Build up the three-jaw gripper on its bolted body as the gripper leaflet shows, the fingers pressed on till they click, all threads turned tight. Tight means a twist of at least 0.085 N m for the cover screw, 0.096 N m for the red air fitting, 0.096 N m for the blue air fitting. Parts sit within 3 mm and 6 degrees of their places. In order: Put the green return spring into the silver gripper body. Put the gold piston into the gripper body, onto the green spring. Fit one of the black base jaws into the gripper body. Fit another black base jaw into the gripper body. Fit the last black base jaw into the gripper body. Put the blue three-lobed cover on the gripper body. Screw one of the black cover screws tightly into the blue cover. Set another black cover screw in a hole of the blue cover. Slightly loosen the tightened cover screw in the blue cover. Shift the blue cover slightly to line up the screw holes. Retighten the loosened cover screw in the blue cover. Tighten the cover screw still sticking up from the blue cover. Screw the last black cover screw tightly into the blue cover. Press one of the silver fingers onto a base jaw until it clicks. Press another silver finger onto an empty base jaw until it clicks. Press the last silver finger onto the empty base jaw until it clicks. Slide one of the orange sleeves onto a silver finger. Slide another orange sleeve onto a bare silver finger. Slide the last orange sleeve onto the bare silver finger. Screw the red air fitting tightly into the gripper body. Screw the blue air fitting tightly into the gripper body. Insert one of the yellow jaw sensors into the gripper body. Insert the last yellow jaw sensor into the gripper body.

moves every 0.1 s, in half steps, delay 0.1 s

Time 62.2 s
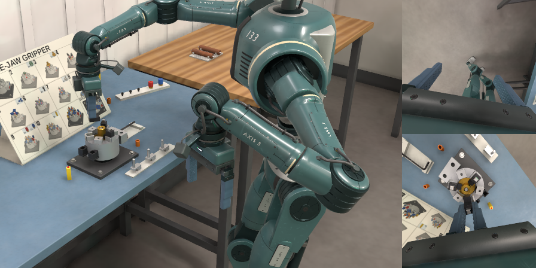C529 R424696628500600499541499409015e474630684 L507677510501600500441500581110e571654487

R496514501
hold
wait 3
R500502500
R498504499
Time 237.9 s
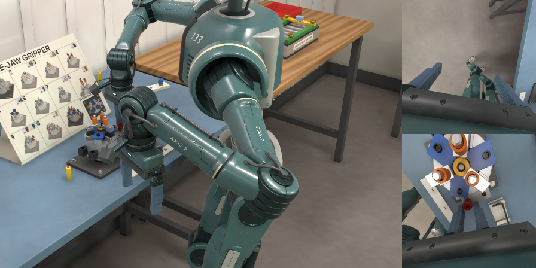C529 R445711644501600500428501569020e457640717 L473677504500600500442500581110e536654480

R500500483
R520498503
R531498519500500500500
R520498522
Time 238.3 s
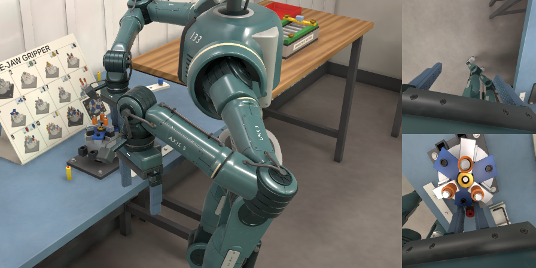C529 R443712641500600500428499570020e455640714 L472677504501600500442500581110e536654480

R499498515
R480500497
R470500481
R480500478
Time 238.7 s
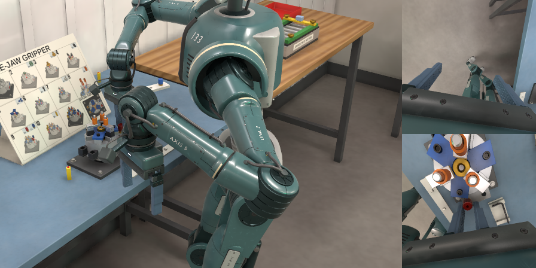C529 R444711643501600500428501569020e456640715 L473677504500600500442500581110e537653480

R500500483
R520500503
R530500519
R522500522
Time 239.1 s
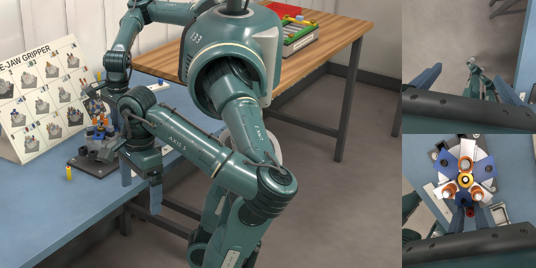C529 R443711641499600501428499570020e455640714 L472677504501600500442500581110e536654480

R500500517
R480500497
R470500481
R480500478e481496476
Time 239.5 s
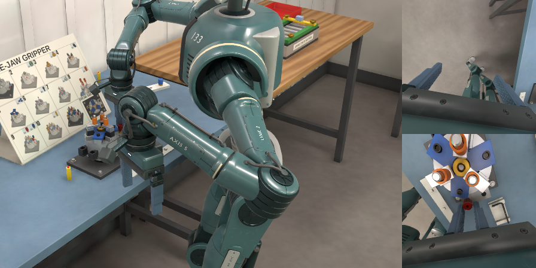C529 R444711643501600500428501569020e456640715 L473677504500600500442500581110e537654480

R501500485e488494485
R520498503
R530498519
R520498522
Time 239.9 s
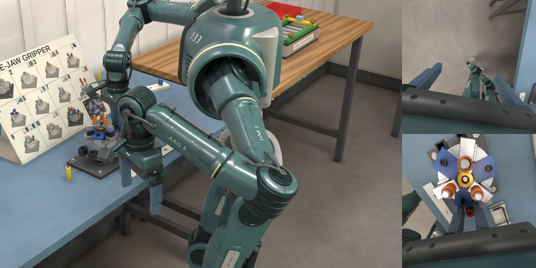C529 R444711642499600501428499570020e456639715 L472677504501600500442500581110e536654480

R499498515
R480500497
R470500481
R480500478
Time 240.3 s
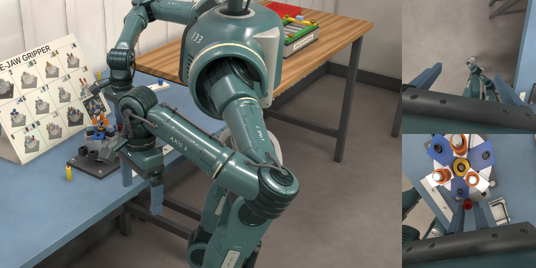C529 R444711643501600500428501569020e456639715 L473677504500600500442500581110e537654480

R500500483
R520500503
R530500519
R520500522
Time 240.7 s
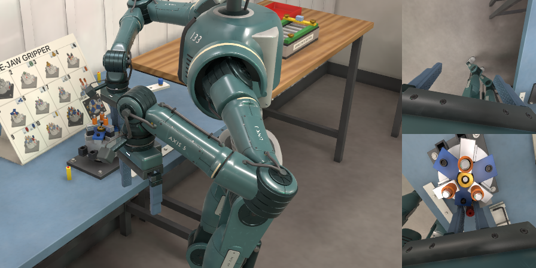C529 R443711641500600501428499570020e455639714 L472677504501600500442500581110e536654480

R499500515
R480500497
R470500481
R480500478
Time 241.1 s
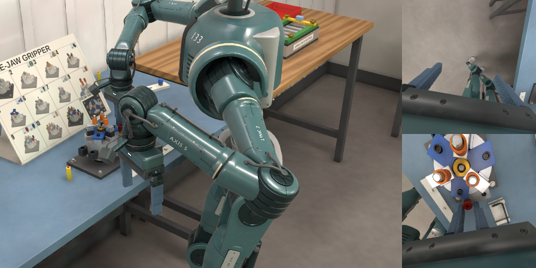C529 R445711644501600500428501569020e457639716 L473677504500600500442500581110e537654480

R501500485
R520500503
R530500519
R520500522
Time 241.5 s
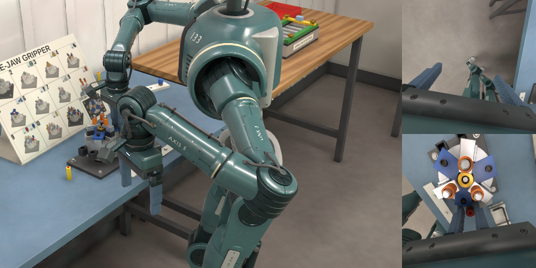C529 R444711642499600501428499570020e456640715 L472677504501600500442500581110e536654480

R500500517
R482500498e494492494
R470500481
R481500476
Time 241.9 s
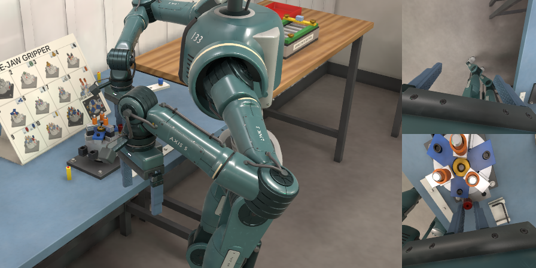C529 R445711644501600500428500569020e457639716 L473677504500600500442500581110e536654480

R500500483
R520500503
R530500519
R521500524
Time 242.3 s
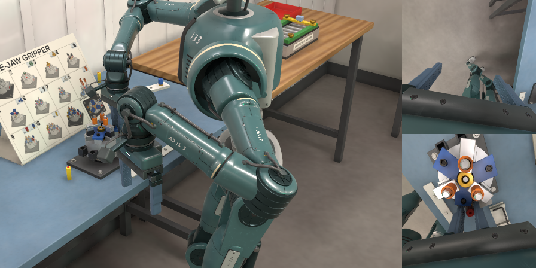C529 R444711642499600501428499570020e456639715 L472677504501600500442500581110e536654480

R500500517
R482500498
R472500484
R481500487
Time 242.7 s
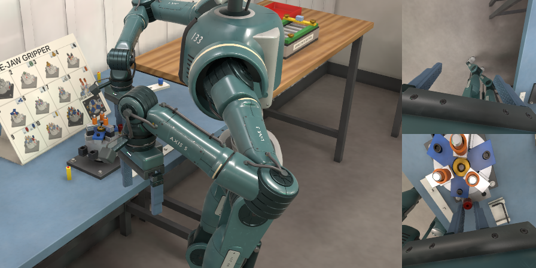C529 R445711644501600500428501569020e457639716 L473677504500600500442500581110e536654480

R499500497
R507500505
hold
hold
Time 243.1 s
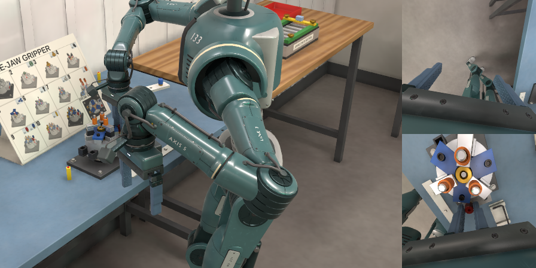C529 R444711642501600500428500570019e456639715 L472677504501600500442500581110e536654480

hold
R498500499500500500492
R500500500500506500500
R500500500500536500500
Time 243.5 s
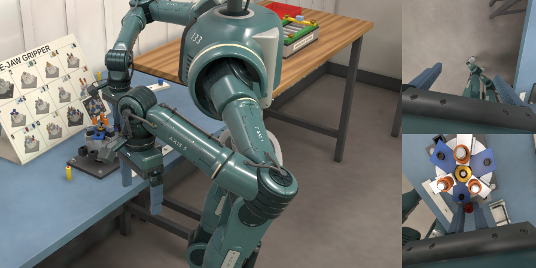C529 R444711643500600500429500570018e456639715 L472677504501600500442500581110e536654480

R500500500499566502504
R500500500499580502500e502504501
R500500500500578500500
R500500500500550500500
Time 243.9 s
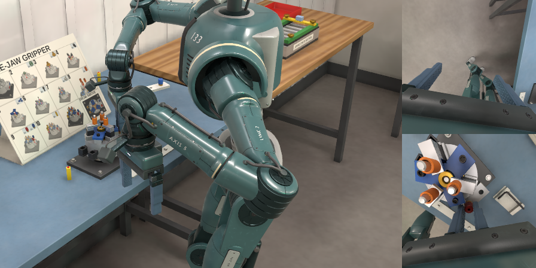C529 R444711643500600500469500595018e457641715 L472677504501600500442500581110e536654480

R500500500500518500500
hold
hold
R500500500500500500510
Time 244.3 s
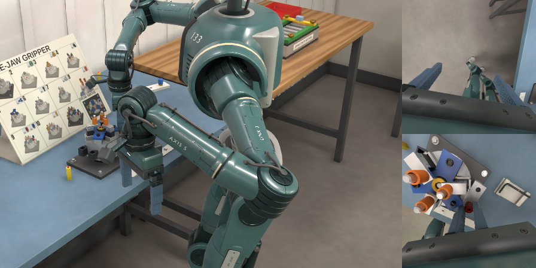C529 R444711643500600500483500598017e457641715 L472677504501600500442500581110e537653480

R500500500500500500506
hold
hold
R500494500
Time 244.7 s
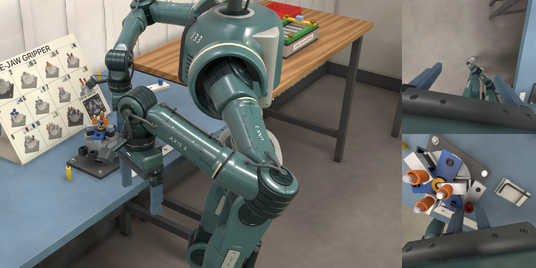C529 R444711643500600500483500598023e457641715 L472677504501600500442500581110e537653480

R500484500
R502468505
R505452517500498500500
R508454545500492500500
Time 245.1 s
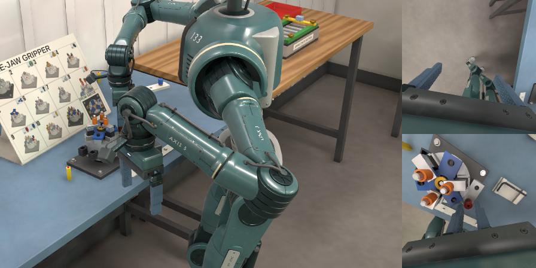C529 R444706643500600500482500598023e457639716 L472677504501600500442500581110e537653480

R514472581500486500500
R518488608500482500500
R520496619501480498500
R521500622501480498500
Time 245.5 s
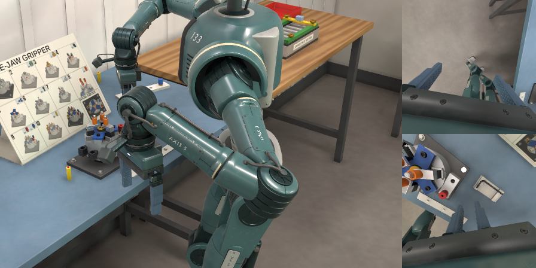C529 R447701662499600500472500596023e471635730 L472677504501600500442500581110e537654480

R521500622500480500500
R521500622502478501500
R521500622502478501500
R522500620503480499500
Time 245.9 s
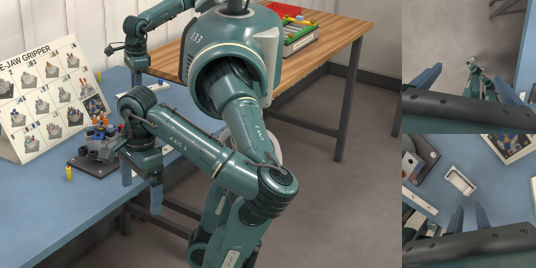C529 R452701689499600500457500590023e500634743 L472677504501600500442500581110e537654480

R521500622501480498500
R521500622500478500500e594502499 Le498500499
R521500622502478501500e580504494
R521502622502478501500e565502491
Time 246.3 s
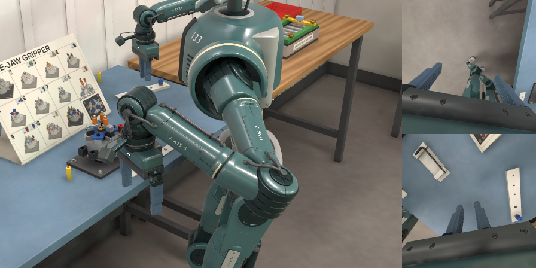C529 R456701715500600499444500583023e523633744 L472677504501600500442500581110e536654480

R521506622503478499500e548500491
R520512619501478498500e534500493
R520516619500480500500e521500495
R521522617502480501500e511500498
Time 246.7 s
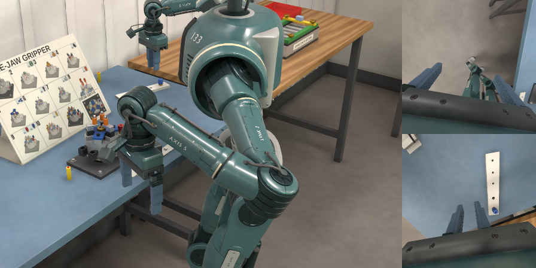C529 R461702742500600499431501573023e534633742 L472677504501600500442500581110e536654480

R520526613502480501500e498500499
R516530601502482501500e489502502
R512532580502486501500
R509530554502490501500
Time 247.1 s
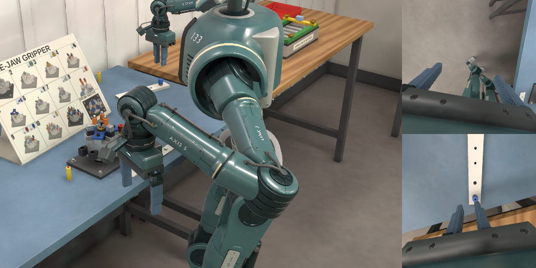C529 R465709765500600500422500563023e535633742 L472677504501600500442500581110e536654480

R504526525
R499518508
R497508501501498498500
R498502499
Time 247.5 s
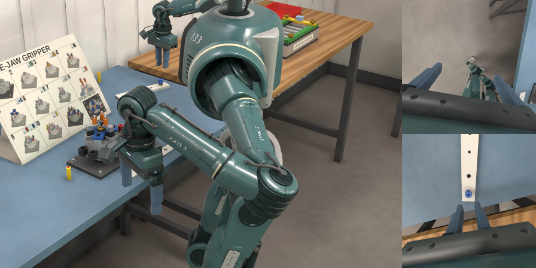C529 R466713770500600500420500560023e532633743 L472677504501600500442500581110e536654480

hold
hold
R499510497500500500505
R498526495
